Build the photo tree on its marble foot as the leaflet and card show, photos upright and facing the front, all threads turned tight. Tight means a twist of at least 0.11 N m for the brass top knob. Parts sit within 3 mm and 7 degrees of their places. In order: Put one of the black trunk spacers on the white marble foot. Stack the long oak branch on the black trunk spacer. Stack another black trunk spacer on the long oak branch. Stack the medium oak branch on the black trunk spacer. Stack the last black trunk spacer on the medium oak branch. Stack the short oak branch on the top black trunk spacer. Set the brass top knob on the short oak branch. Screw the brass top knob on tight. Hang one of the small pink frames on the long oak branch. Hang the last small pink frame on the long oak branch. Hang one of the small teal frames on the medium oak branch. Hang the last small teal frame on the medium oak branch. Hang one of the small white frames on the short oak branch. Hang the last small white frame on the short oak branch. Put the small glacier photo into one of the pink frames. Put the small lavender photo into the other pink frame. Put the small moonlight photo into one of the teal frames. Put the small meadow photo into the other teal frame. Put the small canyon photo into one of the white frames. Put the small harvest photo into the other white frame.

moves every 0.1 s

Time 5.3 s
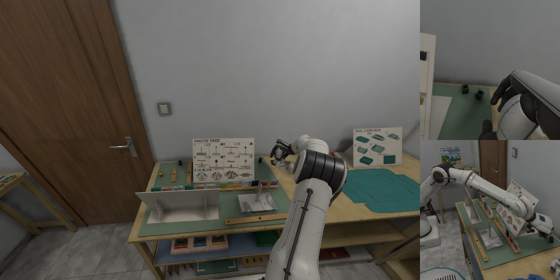C533 R609663442466593509531502595022t524535655i524597656m509562605r486557594l470555585e575569317

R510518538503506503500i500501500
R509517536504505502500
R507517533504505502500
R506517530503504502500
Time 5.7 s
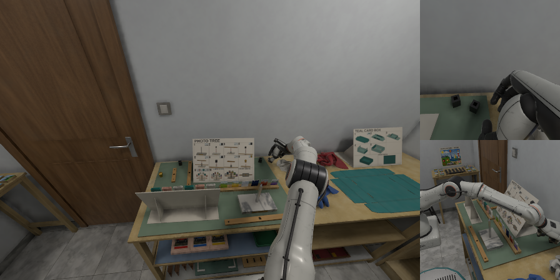C533 R612671457462591513536502593023t524535655i524598656m509562605r486557594l470555585e579587327

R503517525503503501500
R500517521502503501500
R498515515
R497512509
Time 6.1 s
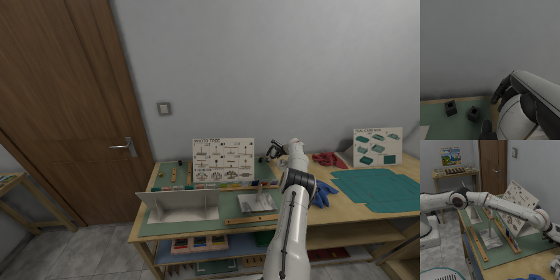C533 R612678465461591515539502592023t524535655i524598656m509562605r486557594l470555585e581602333

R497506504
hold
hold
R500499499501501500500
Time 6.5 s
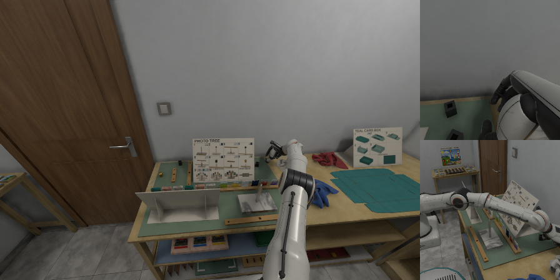C533 R612680466461591516539501592023t524535655i524598656m509562605r486557594l470555585e580604334

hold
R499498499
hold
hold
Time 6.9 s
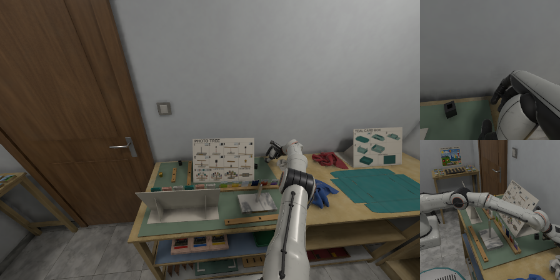C533 R612680466461591517540500592023t524535655i524598656m509562605r486557594l470555585e580603334

R499498497
R495496490500499500500
R490494482500497500500
R485491473500496499500
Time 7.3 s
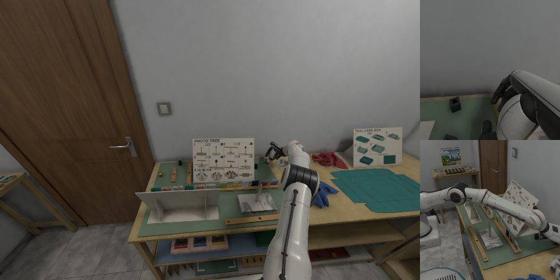C533 R609679461461591516537500593023t524535655i524598656m509562605r486557594l470555585e579596332

R482491468500495499500
R479494468500494500500
R479500472499495501500
R483506482499497501500
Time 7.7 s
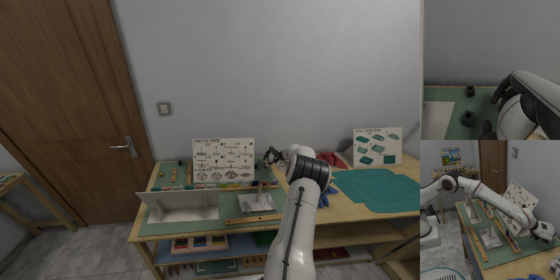C533 R601678449461591514532499595023t524535655i524598656m509562605r486557594l470555585e576579325

R487510491
R492509497
R497502499
hold
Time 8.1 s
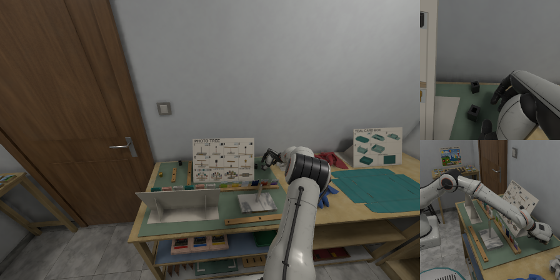C533 R599681448460591513531500595023t524535655i524598656m509562605r486557594l470555585e575578324

hold
hold
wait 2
R499498498
hold
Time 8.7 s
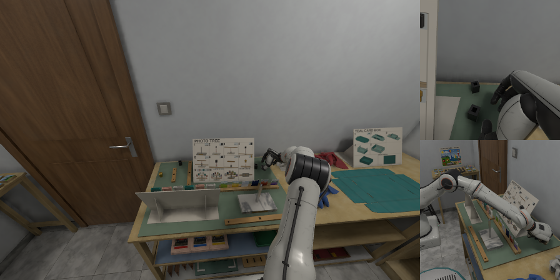C533 R599681447460591513531500595023t524535655i524598656m509562605r486557594l470555585e575578324

hold
hold
R491505502
R484512505
R481515506
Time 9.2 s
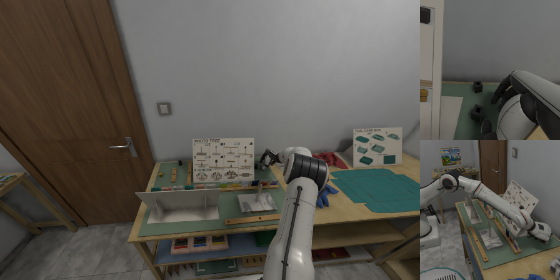C533 R595683449460591513530500595023t524535655i524598656m509562605r486557594l470555585e574579326

R482513505t500503500i500497500
R485510504t500506500i500495500
R489506502
R495502501i500495500
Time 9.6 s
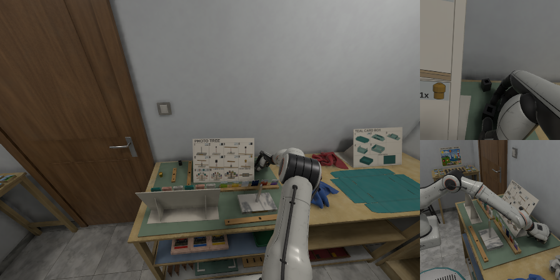C533 R589688451460591513531500595016t524540655i524594656m509562605r486557594l470555585e572581328

R498500500500500500500i500495500
Rt500501500i500495500
Rt500502500i500495500
Rt501503500i501495500
